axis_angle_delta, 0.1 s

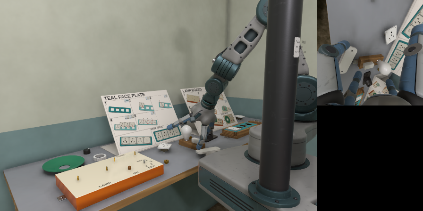R 462 -15 105, 55 -2 -84, 79 -30 53, 139, tips 0 -79 157, 122 0 140, 0 79 158, -47 0 167. Base. Camera -325 525 374, 90 -41 -15, -42 -91 -2

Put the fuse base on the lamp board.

position: -0.5 -0.7 -0.1; rotation: -0.56 0.03 0.83 14.3; gripper: 13.9; thumb: 0.0 0.0 0.0; index: 0.0 0.0 0.0; middle: 0.0 0.0 0.0; ring: 1.7 0.0 -0.3
